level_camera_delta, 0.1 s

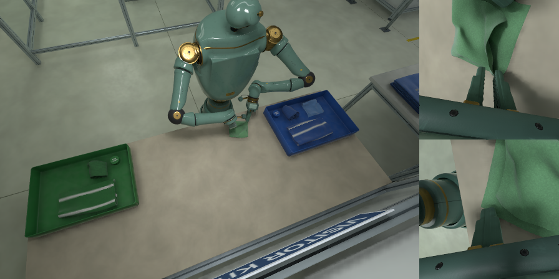R 186 1064 685, 20 88 43, 37 33 -87, 0. L 294 1048 697, -12 84 -53, 5 53 84, 14. Base. Camera 1094, 4 89 46, 100 -4 0

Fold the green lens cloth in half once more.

R494482495497502500507 L501480499514497501502 B500500500
